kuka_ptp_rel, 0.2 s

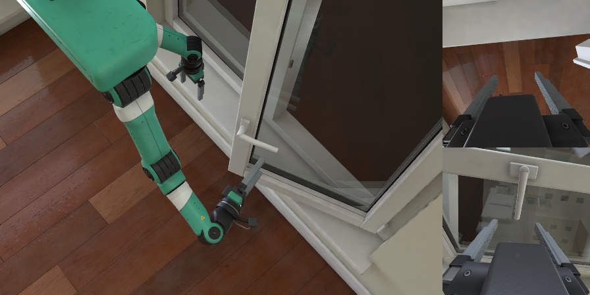R joints 90 16 54 -95 102 -23, 235 -470 765, 97 23 0, 0 3 100, 80. L joints -37 46 9 0 -55 37, 332 -52 569, 0 0 -100, 0 -100 0, 80. Torso joints 324. Base. Camera -339 -827 2316, 31 28 -91, 75 -66 5

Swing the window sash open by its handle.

END
